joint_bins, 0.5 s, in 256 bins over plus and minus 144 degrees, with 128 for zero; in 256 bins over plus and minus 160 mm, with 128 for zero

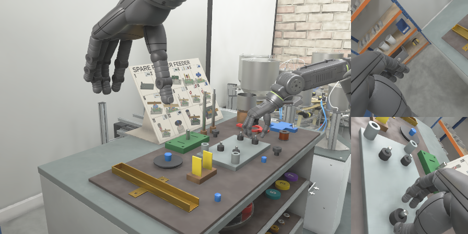R joints 82 71 -99 124 75 -37 7, 443 -183 56, 3 6 -100, 64 77 7, 29, tips 12 19 104, 20 60 105, 5 61 105, -9 35 50, -19 34 45. L joints 60 131 -39 122 120 -64 3, 300 454 324, 0 0 -100, -100 0 0, 81, tips 13 10 103, 18 -89 104, 3 -90 105, -11 -90 102, -24 -88 86. Torso joints 716. Base. Camera 29 688 397, 64 -71 -29, -75 -67 0

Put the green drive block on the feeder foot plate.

129 128 128 128 129 127 128 93 129 128 129 128 128 128 128 128 128 128 128 130 128 128 129 128 128 128 128 128 128 128 255 128 128 128 128 128 128 128 128 128 128 128 128 128 128 128 128 128 128 128
